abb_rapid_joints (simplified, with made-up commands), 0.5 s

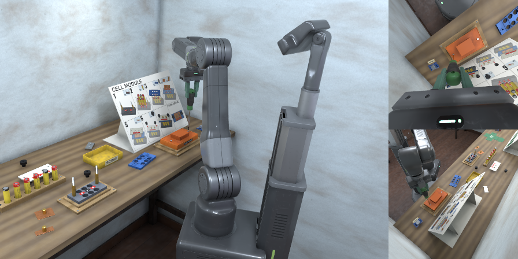R joints 61 29 61 0 89 -9, 258 -492 1047, 0 0 -100, 78 62 0, 31. Torso joints 342. Base. Camera 15 1059 1587, 12 -90 -41, -98 -17 8
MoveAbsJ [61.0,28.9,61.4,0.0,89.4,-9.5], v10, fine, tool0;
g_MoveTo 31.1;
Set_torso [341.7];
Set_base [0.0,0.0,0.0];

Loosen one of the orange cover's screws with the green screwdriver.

MoveAbsJ [61.0,29.0,61.2,-0.1,89.7,55.2], v10, fine, tool0;
g_MoveTo 21.6;
Set_base [-0.1,0.0,0.0];
